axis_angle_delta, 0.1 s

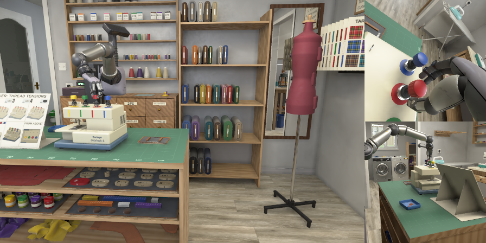R 197 -697 263, 0 0 -100, 88 -47 0, 36, tips 13 15 105, 20 64 105, 5 64 105, -8 34 55. Base. Camera 722 -1871 388, -7 98 -21, 100 8 0

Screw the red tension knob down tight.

position: 0.0 0.1 -0.1; rotation: 0.00 0.00 1.00 28.5; gripper: 2.6; thumb: 0.0 0.6 0.0; index: 0.0 -0.4 0.0; middle: 0.0 -0.5 0.0; ring: 0.0 0.0 0.0
base: 0.0 0.0 0.0
